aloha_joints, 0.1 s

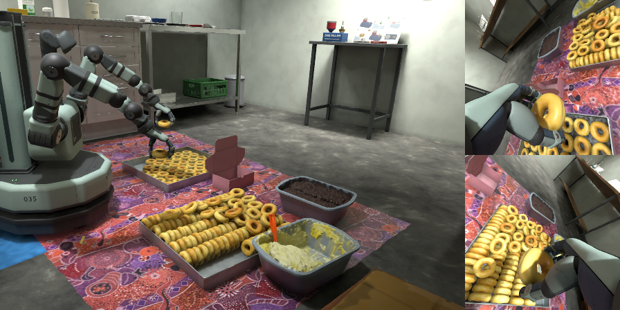R joints 166 20 3 116 13 -12 -21, 507 -259 377, 0 0 -100, 100 8 0, 61, tips 13 2 105, 18 76 106, 3 76 105, -10 72 102. L joints 163 -2 -18 116 -19 -11 -10, 505 256 377, 0 0 -100, -100 9 0, 60, tips 12 -3 104, 18 -76 105, 3 -76 105, -11 -70 102. Torso joints 18. Base. Camera 580 -1639 834, 15 94 -31, 99 -14 4
[2.849, -0.030, -0.314, 2.029, -0.333, -0.198, -0.175, 0.75, 0.012, -0.003, 0.104, 0.018, -0.076, 0.105, 0.003, -0.076, 0.105, -0.011, -0.070, 0.102, 2.894, 0.355, 0.055, 2.019, 0.221, -0.214, -0.358, 0.75, 0.013, 0.002, 0.105, 0.018, 0.076, 0.106, 0.003, 0.076, 0.105, -0.010, 0.072, 0.102, 0.018, 0.000, 0.000, 0.000]

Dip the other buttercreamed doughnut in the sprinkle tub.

[2.850, -0.030, -0.314, 2.029, -0.333, -0.197, -0.175, 0.71, 0.012, -0.004, 0.104, 0.018, -0.074, 0.105, 0.003, -0.075, 0.105, -0.011, -0.070, 0.102, 2.894, 0.355, 0.054, 2.019, 0.221, -0.215, -0.358, 0.71, 0.013, 0.005, 0.105, 0.018, 0.075, 0.106, 0.003, 0.075, 0.105, -0.010, 0.072, 0.102, 0.018, 0.001, 0.039, -0.033]
